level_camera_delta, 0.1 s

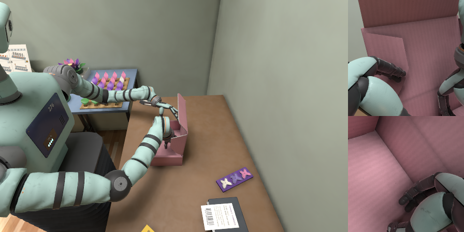R -30 704 520, -33 94 0, 92 32 21, 27, tips 13 20 105, 18 60 105, 3 59 105. L -31 606 614, 22 70 -68, -93 36 6, 81, tips 13 11 103, 18 -89 104, 4 -89 105. Base. Camera 725, -1 68 73, 100 1 0

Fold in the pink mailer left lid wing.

R501508499500500501512t500500500i502512501m500512503 L482498518501505508499t500500500i500500500m500497499 B500500500
